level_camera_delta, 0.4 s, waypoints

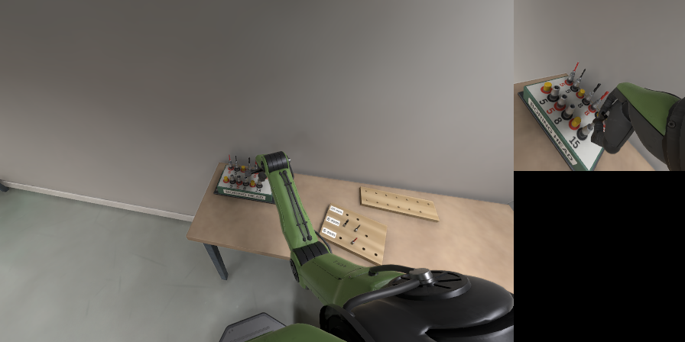R 16 625 526, -4 100 6, -16 -7 98, 2, tips 18 34 106, 19 58 108, 6 45 63, -10 44 55. Base. Head -17 49. Camera 755, 0 75 66, 100 0 0

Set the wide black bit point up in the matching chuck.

R500510499500500500498t500503498i501495498m500500500r500500500 B500500500 E501500
